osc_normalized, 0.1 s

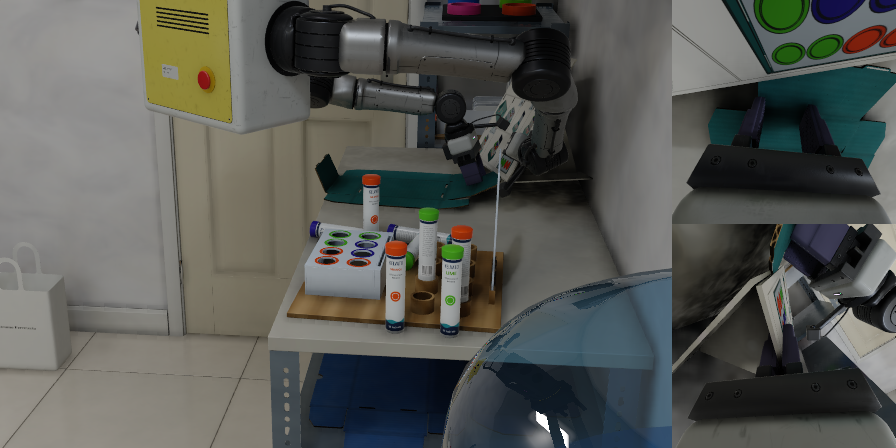R 619 -258 974, 60 76 -25, -61 64 47, 3. L 619 -142 897, 18 -33 -93, -88 -48 0, 45. Base. Camera -1097 -1389 1528, 67 66 -34, 70 -71 0

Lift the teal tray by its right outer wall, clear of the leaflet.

[0.000, 0.000, 0.000, 0.000, 0.000, 0.000, 1.00, 0.000, 0.000, 0.000, 0.000, 0.000, 0.000, 0.05, 0.000, 0.000, 0.000]
